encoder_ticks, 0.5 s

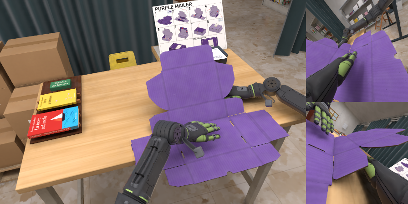R joints 63 18 -50 55 106 -51 -58, 648 -6 769, 17 50 -85, 35 77 53, 29, tips 54 105 74, 27 144 96, 4 153 101, -18 145 97, -40 123 85. L joints 54 65 -46 114 99 -62 -22, 436 194 804, 6 -17 -98, -45 88 -18, 29, tips 55 -104 74, 27 -144 96, 4 -151 104, -19 -135 108, -40 -118 91. Torso joints 221. Base. Camera -29 443 1461, 75 -15 -64, -24 -97 -6
2764,2250,1482,2672,3254,1469,1390,29,54,105,74,27,144,96,4,153,101,-18,145,97,-40,123,85,2658,2785,1529,3349,3170,1345,1796,29,55,-104,74,27,-144,96,4,-151,104,-19,-135,108,-40,-118,91,221,0,0,2048

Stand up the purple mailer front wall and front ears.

2763,2252,1481,2678,3253,1471,1394,30,55,104,75,26,143,97,4,153,102,-18,144,98,-40,123,85,2851,2586,1488,3123,3194,1053,1557,30,55,-104,74,27,-144,96,5,-153,102,-17,-145,97,-40,-122,86,221,0,0,2048
